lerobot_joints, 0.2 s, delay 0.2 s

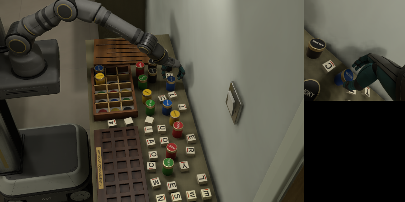R joints 11 46 -13 71 33 31 -35, 642 -163 73, 0 0 -100, 99 -10 0, 46, tips 13 10 105, 17 69 105, 3 68 106. Torso joints 489. Base. Camera 338 -1231 1139, 14 66 -74, 98 -18 3
{"j1.pos": 11.0, "j2.pos": 46.3, "j3.pos": -13.2, "j4.pos": 70.7, "j5.pos": 33.3, "j6.pos": 30.9, "j7.pos": -35.0, "grip.pos": 57, "thumb_x.pos": 12.9, "thumb_y.pos": 9.8, "thumb_z.pos": 104.5, "index_x.pos": 17.4, "index_y.pos": 68.6, "index_z.pos": 105.3, "middle_x.pos": 3.2, "middle_y.pos": 68.3, "middle_z.pos": 105.5, "t1.pos": 488.5, "forward.pos": 0.0, "left.pos": 0.0, "turn_left.pos": 0.0}

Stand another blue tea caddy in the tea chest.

{"j1.pos": 12.1, "j2.pos": 47.7, "j3.pos": -11.5, "j4.pos": 71.8, "j5.pos": 34.3, "j6.pos": 28.1, "j7.pos": -36.9, "grip.pos": 44, "thumb_x.pos": 13.0, "thumb_y.pos": 15.8, "thumb_z.pos": 104.5, "index_x.pos": 17.4, "index_y.pos": 63.6, "index_z.pos": 105.3, "middle_x.pos": 3.2, "middle_y.pos": 62.5, "middle_z.pos": 105.5, "t1.pos": 488.5, "forward.pos": 0.2, "left.pos": 0.2, "turn_left.pos": 0.0}
